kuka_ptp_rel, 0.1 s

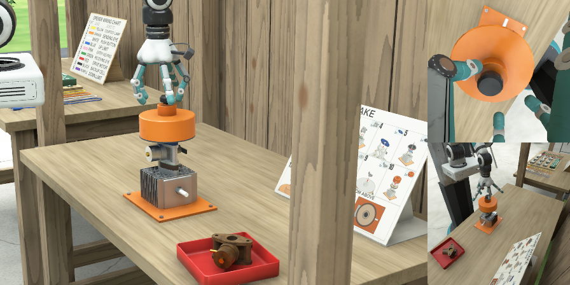R joints 5 11 129 0 40 -166, 455 -36 1031, 0 -1 -100, -95 32 0, 80, tips 0 -48 146, 112 -36 130, 28 39 147, -28 39 147, -113 -37 129. Torso joints 762. Base. Camera 31 -1671 1395, 32 91 -28, 94 -33 0

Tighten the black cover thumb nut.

PTP_REL {A1 0.87, A2 -1.54, A3 2.13, A4 -0.03, A5 -0.58, A6 -1.00}
GRIP(79.8)
